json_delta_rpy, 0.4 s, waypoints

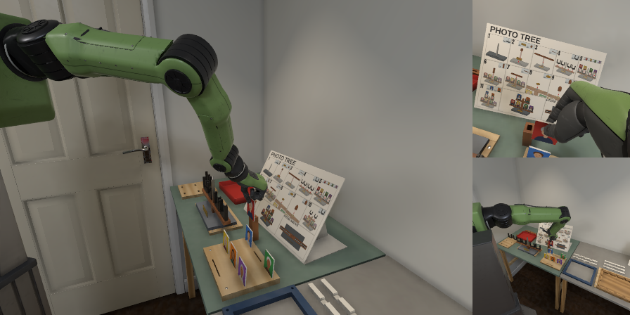R 344 -556 186, 28 19 -94, 51 -86 -2, 0, tips 15 41 124, 17 53 125, 7 44 69, -10 38 59. Base. Camera -411 -730 558, 92 27 -28, 27 -96 -3

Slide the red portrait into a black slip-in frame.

{"arm": {"position": {"x": -5.8, "y": 47.4, "z": 71.1}, "rotation": {"roll": -18.0, "pitch": -1.9, "yaw": -11.3}, "thumb": {"thumb_x": 1.3, "thumb_y": 11.2, "thumb_z": -4.3}, "index": {"index_x": 1.6, "index_y": -10.3, "index_z": -4.0}, "middle": {"middle_x": 0.0, "middle_y": 0.0, "middle_z": 0.5}, "ring": {"ring_x": 0.1, "ring_y": 0.7, "ring_z": 0.8}}}
